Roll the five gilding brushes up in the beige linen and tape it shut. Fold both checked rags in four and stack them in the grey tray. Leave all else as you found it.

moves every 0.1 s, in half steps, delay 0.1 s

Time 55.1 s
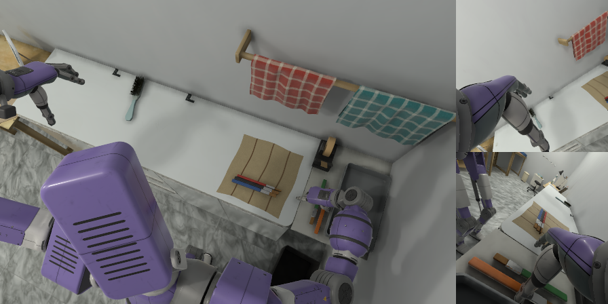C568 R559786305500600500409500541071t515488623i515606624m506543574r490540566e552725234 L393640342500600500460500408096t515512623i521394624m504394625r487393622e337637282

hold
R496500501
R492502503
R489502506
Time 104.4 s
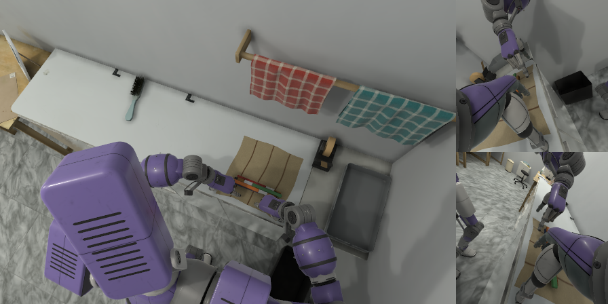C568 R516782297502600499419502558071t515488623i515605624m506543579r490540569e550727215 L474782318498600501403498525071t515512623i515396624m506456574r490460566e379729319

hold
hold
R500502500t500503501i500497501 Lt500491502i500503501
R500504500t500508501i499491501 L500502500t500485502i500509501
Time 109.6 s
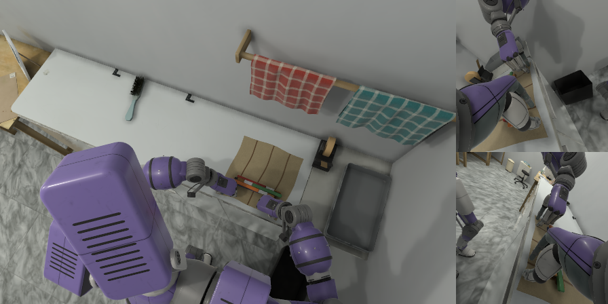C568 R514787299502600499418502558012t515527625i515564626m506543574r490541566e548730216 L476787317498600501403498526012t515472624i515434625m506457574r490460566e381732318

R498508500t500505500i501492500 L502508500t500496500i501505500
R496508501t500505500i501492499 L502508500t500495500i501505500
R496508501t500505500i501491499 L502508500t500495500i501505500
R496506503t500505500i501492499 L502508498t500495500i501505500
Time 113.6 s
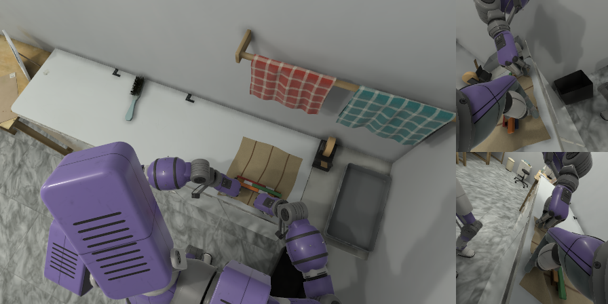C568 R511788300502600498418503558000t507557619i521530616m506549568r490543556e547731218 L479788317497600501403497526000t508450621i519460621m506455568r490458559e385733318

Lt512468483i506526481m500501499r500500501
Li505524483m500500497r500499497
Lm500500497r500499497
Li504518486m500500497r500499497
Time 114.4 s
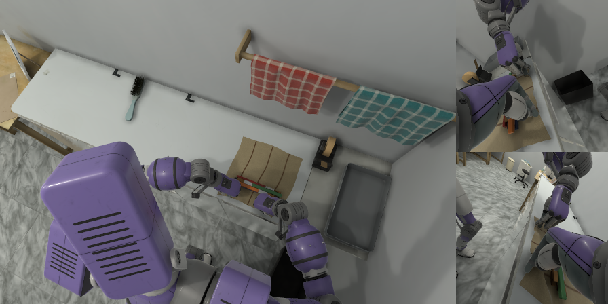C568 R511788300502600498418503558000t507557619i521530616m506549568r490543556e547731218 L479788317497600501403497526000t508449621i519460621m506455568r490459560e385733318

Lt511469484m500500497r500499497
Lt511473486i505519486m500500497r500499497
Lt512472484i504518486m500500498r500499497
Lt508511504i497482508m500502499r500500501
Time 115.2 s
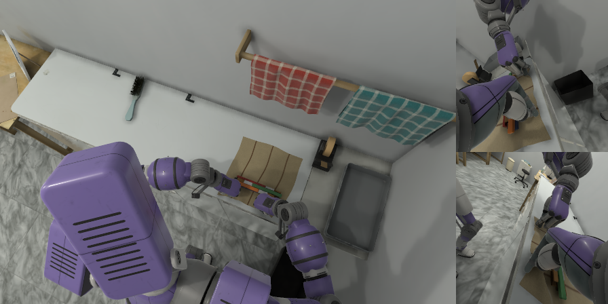C568 R511788300502600498418503558000t507557619i521530616m506549568r490543556e547731218 L479788317497600501403497526000t507450621i519459622m506456570r490459562e385733318

Li506525481r500500497
Lt512471484i504518486m500500497r500499497
Li504516487m500500498r500499498
Lt512476487i503512492r500499498
Lt511481488i502510493
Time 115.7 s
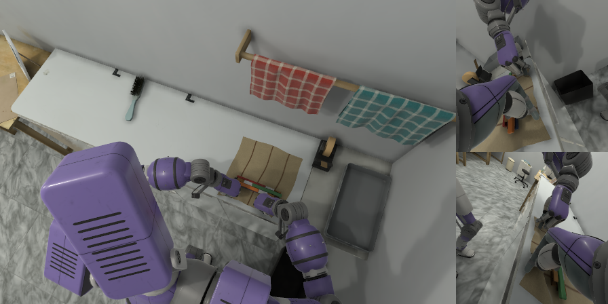C568 R511788300502600498418503558000t507557619i521530616m506549568r490543556e547731218 L479788317497600501403497526000t507445620i520467617m506452568r490457557e385733318

Lt508512504i497482508m500502499
Li497483507m500504501r500501504
Lt509487493i503509494m500504501
Lt510476489i505519488m500502499r500500501
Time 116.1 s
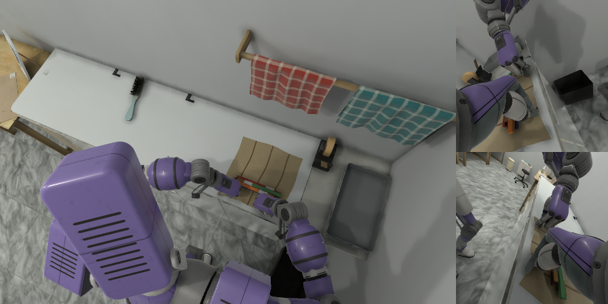C568 R511788300502600498418503558000t507557619i521530616m506549568r490543556e547731218 L479788317497600501403497526000t508449620i519461621m506455568r490458560e385733318

Lt511469483i506524482m500500497r500499498
Lt511472485i505520485
Lt511472485m500500497r500499498
Lt512476485i504516489m500500498r500499498
hold
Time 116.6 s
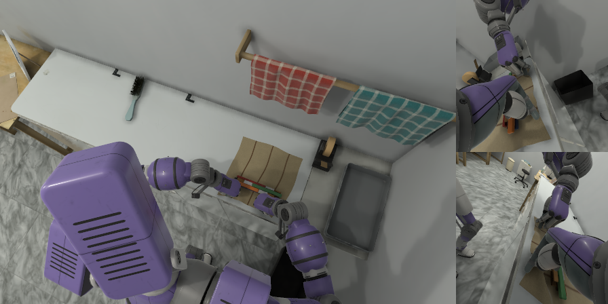C568 R511788300502600498418503558000t507557619i521530616m506549568r490543556e547731218 L479788317497600501403497526000t507444619i520466618m506452567r490457556e385733318

Lt508512505i497483508
Lt507514505i497482507m500504501r500502504
Lt507513505i498485506m500504503r500503506
Lt510473486i505522485m500502501r500501503
Lt511468483i506526481m501500498r500499498
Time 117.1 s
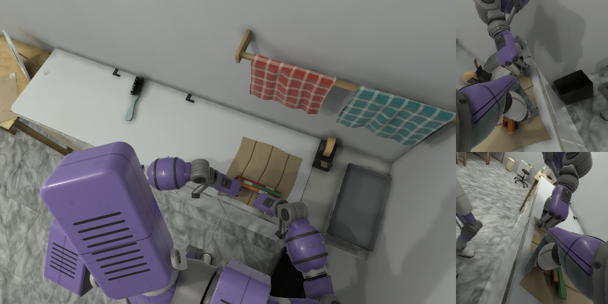C568 R511788300502600498418503558000t507557619i521530616m506549568r490543556e547731218 L479788317497600501403497526000t508450621i519459622m506456568r490459561e385733318

Lr500499497
Lt511473485i505519486m500500497r500499497
Lt511473486i504517487m500500498r500499498
Lt512475485i504516488r500499498
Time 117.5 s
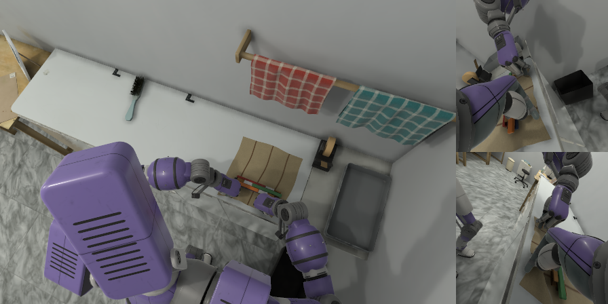C568 R511788300502600498418503558000t507557619i521530616m506549568r490543556e547731218 L479788317497600501403497526000t507445619i520467618m506453567r490458557e385733318

Lt512476485r500500499
Lt512479487i503514491m500502499
Lt510485491i503509494m500500498r500499498
Lt507515506i498482508m500501499r500499500
Lt506515505m500504501r500501504
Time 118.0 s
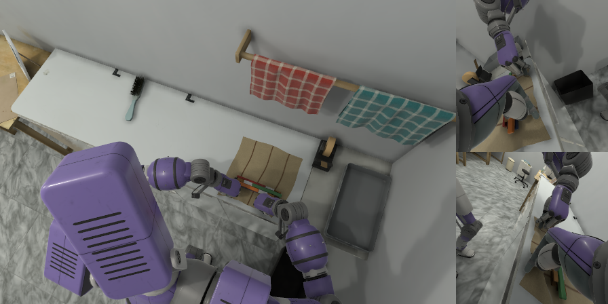C568 R511788300502600498418503558000t507557619i521530616m506549568r490543556e547731218 L479788317497600501403497526000t508444618i520465619m506452567r490457556e385733318

Li499484506m500505504r500503507
Lt508491497i502507496
Lt509475490i505521487m500501500r500501501
Lt511467483i507528480m500500497r500499498
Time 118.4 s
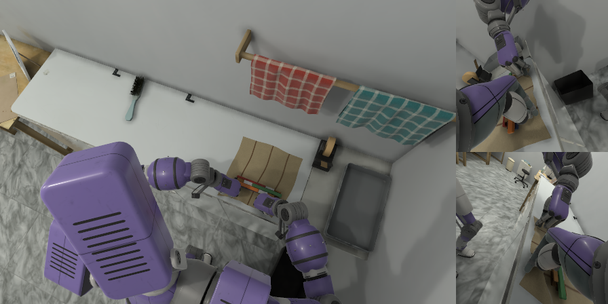C568 R511788300502600498418503558000t507557619i521530616m506549568r490543556e547731218 L479788317497600501403497526000t508451620i518460622m506457570r490459561e385733318

Li506524482
Li505518485m500500497r500499497
Lt511473485i504516487m500500497
Lt507513505i497479510m500501499r501500500
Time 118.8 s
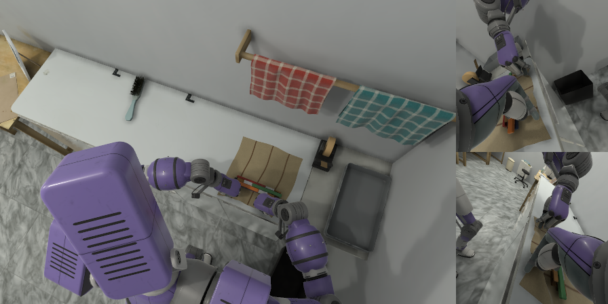C568 R511788300502600498418503558000t507557619i521530616m506549568r490543556e547731218 L479788317497600501403497526000t507445619i520469616m506454568r490458559e385733318

Lt509489493i501501500m500500497r500499498
Lt507513504i498481508
Lt506512504m500502499r500500501
Lt505512504i499485506m500503503r500502505
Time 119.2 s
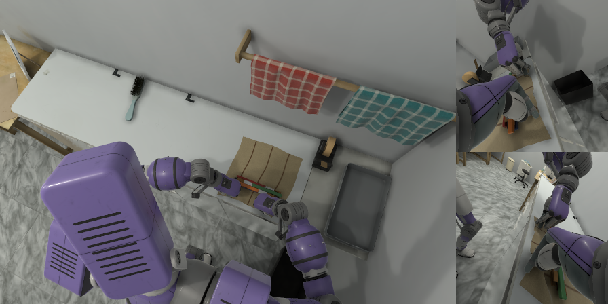C568 R511788300502600498418503558000t507557619i521530616m506549568r490543556e547731218 L479788317497600501403497526000t508449619i519461621m506453566r490457556e385733318

Lt506494499i502503498r500502505
Lt509478492i505518489m500501502r500501502
Lt510468484i506528480m500500498r500499498
Li505524482r500499497
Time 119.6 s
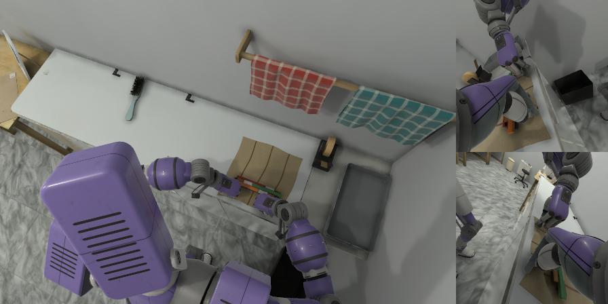C568 R511788300502600498418503558000t507557619i521530616m506549568r490543556e547731218 L479788317497600501403497526000t509447620i519462620m506456569r490459561e385733318

Lt510472484i506522484m500500497
Li505519486m500500497r500499497
Lt510480487i504514491m500500497
Lt509488492i503507496m500500497r500499498
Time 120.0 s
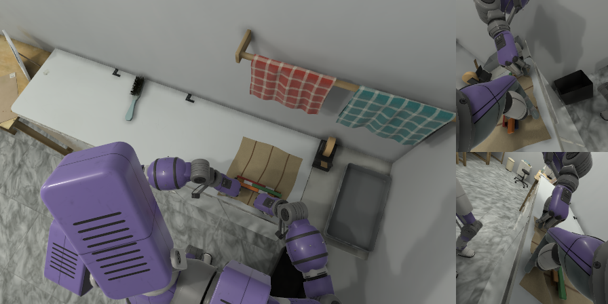C568 R511788300502600498418503558000t507557619i521530616m506549568r490543556e547731218 L479788317497600501403497526000t508444619i520466618m506453568r490458558e385733318

Lt506515504i499482507m500500497r500499498
Lt505515505i499483507m501503500r500501503
Lt505510504i500488505m501504502r500502505
Lt505503503i500495502
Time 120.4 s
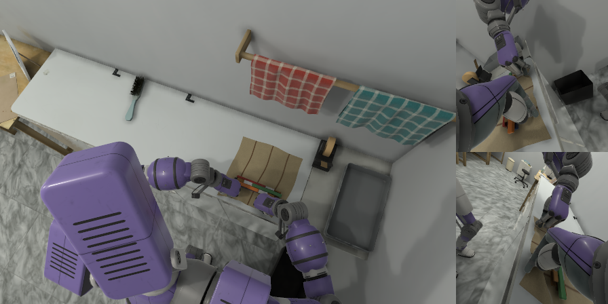C568 R511788300502600498418503558000t507557619i521530616m506549568r490543556e547731218 L479788317497600501403497526000t508450619i519458622m506453565r490457556e385733318

Lt507487497i503511494m500501502
Lt509474489i505523485m500499500r500500499
Lt510469484i507527481m500499498r500499498
Lt510470484i506523483m500500497r500499497
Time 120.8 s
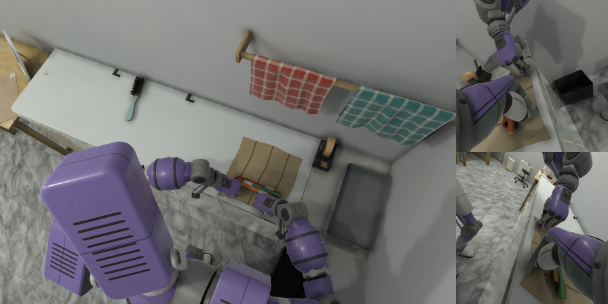C568 R511788300502600498418503558000t507557619i521530615m506549568r490543556e547731218 L479788317497600501403497526000t508448620i519461620m507456568r490459560e385733318

Li505519486m500500498
R500498500 L500498500m500500498r500499498
R500494500 L498494500t510481487i503512492m500500497r500499498
R502488500 L496488501t509489493i502505497m500500498r500499498
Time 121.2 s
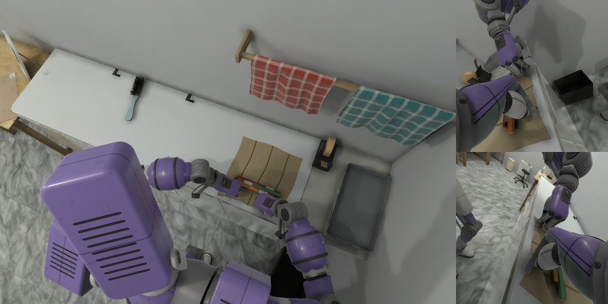C568 R511788300502600498418503558000t507557619i521530615m506549568r490543556e547731218 L479788317497600501403497526000t507444619i520466618m506452567r490457557e384733318

R504480497 L496480503t508498498i501498502m500500498r500499498
R504476497 L496476503t506507502i500490505m500500497r500499498
R502482500 L496480503t505514505i499484507m500501498
R502488500 L498486500i498487505m500504501r500502503
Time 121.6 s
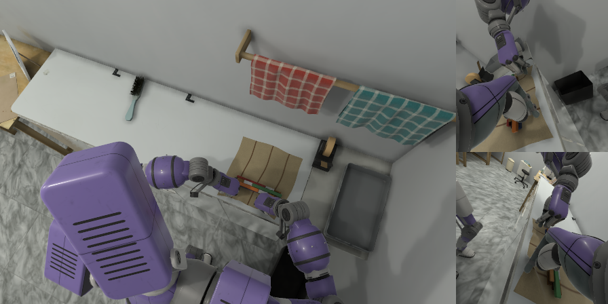C568 R512784300503600498418503558000t507557619i521529615m506549568r490543556e548730218 L478784317497600501403497526000t510445618i521461621m506452565r490456555e384731319

Lt504508503i499491503m500504504r500502505
R500498500t508486505i496521510m501497500r500499502 Lt504504502i500495502r500502505
Rt507485505i497522511m501496502r500498505 Lt504504502r500501503
Rt507486504i498519508m500495503r500498506
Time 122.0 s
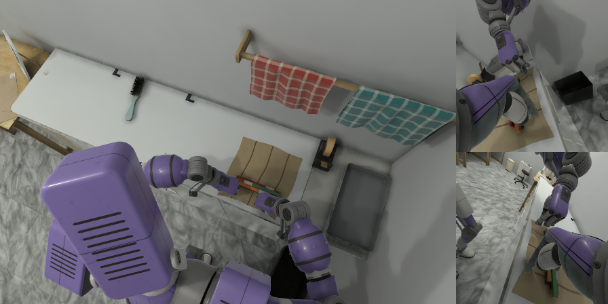C568 R512783300502600498418503558000t507553620i519537620m506547568r490542557e549729218 L478782317497600501403497526000t509452620i519456623m506456567r490458559e383731319

Rm500497504r500499506 Lt503505501i501494502r500500501
Rm500499503r500500504 Lm500500501
Rt505496502i500508503r500500503
Ri500508503r500500501
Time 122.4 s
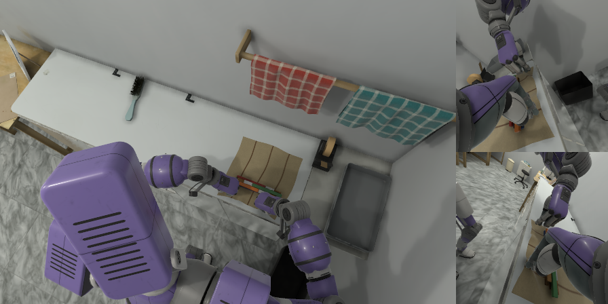C568 R512783300502600498418503558000t508547621i519542623m506544572r490541564e549729218 L478782317497600501403497526000t509452619i520456623m506456568r490459560e383731319

Li501494502
Lt502504502
Rt504495502i500508503
Ri501508503
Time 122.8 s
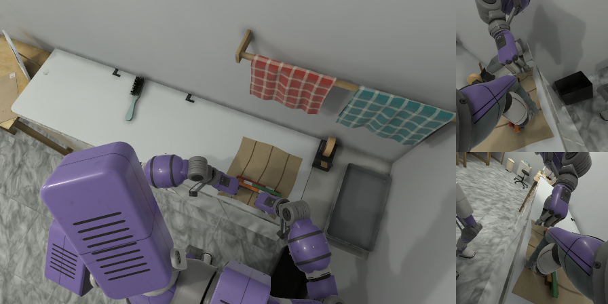C568 R512783300502600498418503558000t508548621i519543623m506544573r490541565e549729218 L478782317497600501403497526000t509454620i521453624m506456568r490459560e383731319

Lt501508502i499494502m500501503r500501503
Ri501506502 Lt502499497i502508497m500501504r500501504
Rt503496501 Lt504483490i504524487m500500501r500500501
Rt503498500i501503501m500500499r500500499 Lt506472483i504533478m500500497r500500497
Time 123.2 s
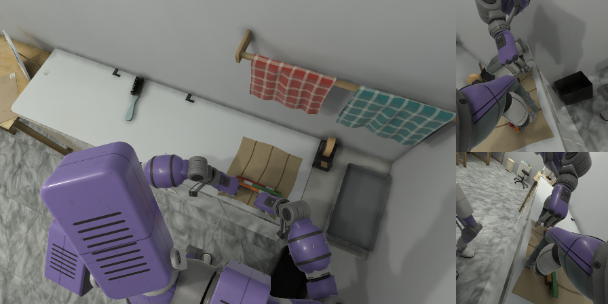C568 R512783300502600498418503558000t509547621i520546624m506544573r490541565e549729218 L478782317497600501403497526000t511459621i522449626m506457571r490460563e383731319

R502498500t503497501i502504502 Lt506477487i504524482m500500497r500500497
R506496497500504502500t501481505i500517505 L496496501500496498500t504503503i502493503m500501500r500501500
R508492497503508504500t499458505i500540505m500500501r500500501 L492490503501490496500t497543513i496449517m500500502r500500504
R511488494505514503500t500448501i499551500m500500502r500500502 L488488502501484494500t499565508i498429512m500499503r500500505
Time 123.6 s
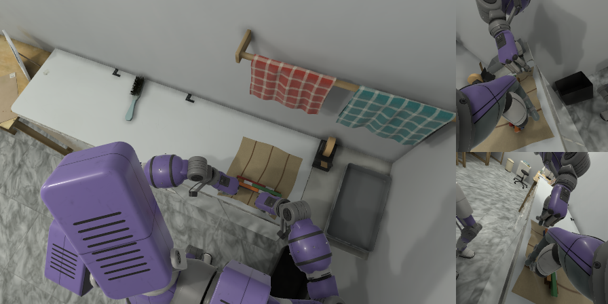C568 R513782300502600499420502559000t510537624i521556627m506544572r490541564e549728216 L478782317498600501403498523000t509448616i519467616m506457569r490460561e381731319

R515486493505518505500t503458497i498543495 L486486502499480492500t497559501i499437502m500500504
R515488491505520505500t504476496i496524494 L488488502499480492500t505534496i498467494
R513490494507520505500 L490490502501480492500t505512498i498485496
R513492494507518505500t502497499i498503499 L490492502501478492500t506503500m500500501
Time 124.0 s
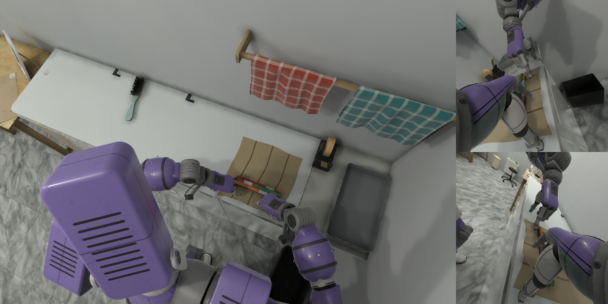C568 R516779298498600503428497570071t512488623i518604625m506544574r490541566e550725210 L475779318504600501400504509072t510513622i519397625m506457574r490460566e375731315

R511494494505518505500i499502499 L488494500501478492500
R509496494505518505500t501500500i499502499 L492496499501480492500i499500500
R507496495507520505500 L494498499499480492500t501499500
R506498497507520505500t501501501i499500500 L493498497499480494500i499501500
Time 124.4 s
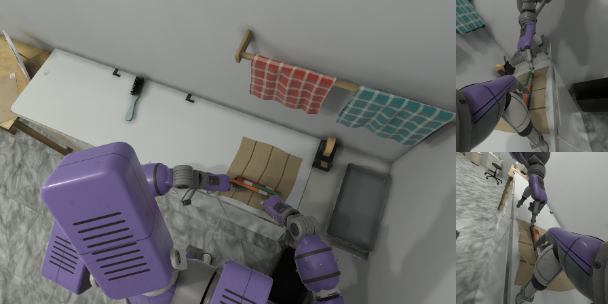C568 R518778297495600507438491578073t514487622i516605624m506544574r490541566e550723205 L473778318509600502401509494074t514514622i517393623m506457574r490460566e371733311

R504500497507518505500 L495498497501480492500
R502502498509516507500 L497500494504482489500t501499500i499501500
R499502496513516506500 L497504494506484487500
R499504494515516505500 L497506494505484485500
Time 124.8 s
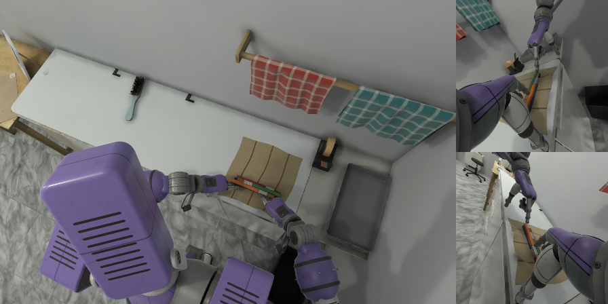C568 R518778297492598515451483586072t515488623i516606624m506544574r490541566e547722197 L473778317516599505404517479072t515512622i516394623m506457574r490460566e366736302

R499506494517516505500 L497506494507484484500
R497508496517516503500 L499508494507486484500
R497510496515514504500 L499510494507486484500
R497512494515514505500 L501512494507484484500
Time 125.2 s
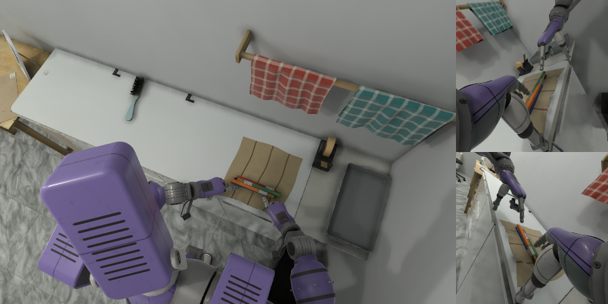C568 R518779296491595528463470588072t515488623i515605624m506544574r490541566e542723190 L473779316527595512410530469071t515512623i515395624m506457574r490460566e363740291

R497514494515516505500 L503514491507484484500
R495516495515516505500 L503516491507484484500
R493516495515514505500 L501516492507486484500
R493518495515514504500 L503518491507486484500
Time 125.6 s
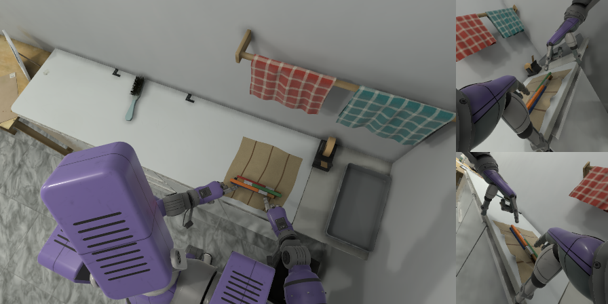C568 R517782296490591540475459587072t515488623i515605624m506544574r490541566e536725185 L473782315537591521418542460071t515512623i515395624m506457574r490460566e363744276

R491520495517514505500 L505518491508484486500
R491522495517514505500 L504520489508484486500
R493520495515514504500 L504520489505486485500
R491516497511512504500 L505518493504488489500
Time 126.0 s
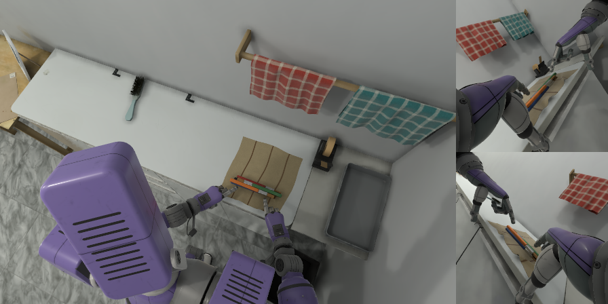C568 R516785295492586551484448584072t515488623i515605624m506544574r490541566e534726184 L474785314543586529427552455071t515512623i515395624m506457574r490460566e367747261

R494512499509508503500 L503512495505492493500
R496506499504504501500 L502506498503496495500
hold
R500500500
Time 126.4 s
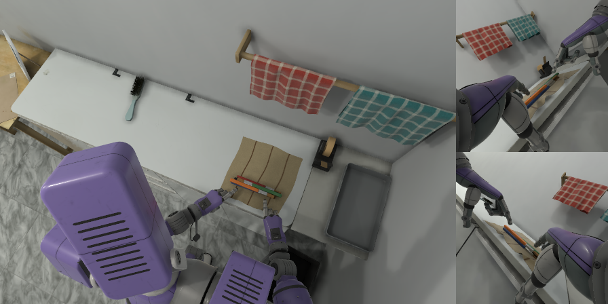C568 R514788295494582557491443581072t515488623i515605624m506544574r490541566e533727184 L475788313546582534434558452071t515512623i515395624m506457574r490460566e372748250

hold
L500500500
hold
Lm500500501
Li502500500m499498515r500502508
Li504500501m498481539r499496532
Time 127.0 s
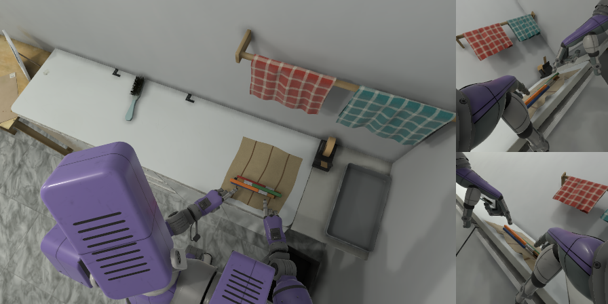C568 R514788295494582557491443581072t515488623i515605624m506544574r490541566e533727184 L475788313546582534434558452071t515512623i516395624m506457578r490460568e372748250

Li505499501m498457547r498465553
Lm499447533r498435545
Lm500460511r499440521
Lm500477501r500472502
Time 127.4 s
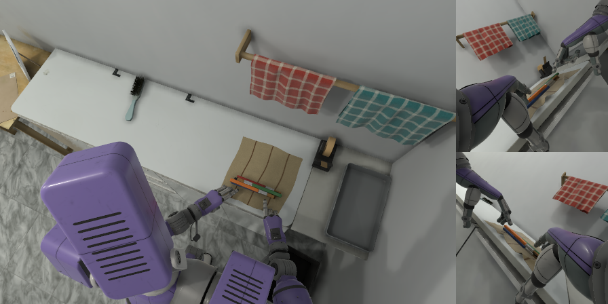C568 R514788295494582557491443581072t515488623i515605624m506544574r490541566e533727184 L475788313546582534434558452094t515512623i521395624m504410626r488414624e372748250

Lm500488500r500488498
Lm500494500
hold
hold
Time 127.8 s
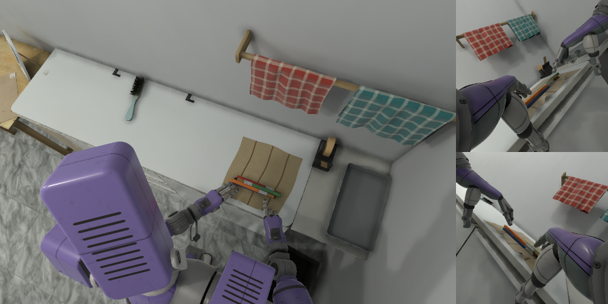C568 R514788295494582557491443581072t515488623i515605624m506544574r490541566e533727184 L475788313546582534434558452096t515512622i521396625m504394625r488393622e372748250

Ri501500500m500500507r500499502
Ri503500500m499505525r500499518
Ri505501500m498529545r498515543
Rm496551541r497547552
Rm498553524r497563535
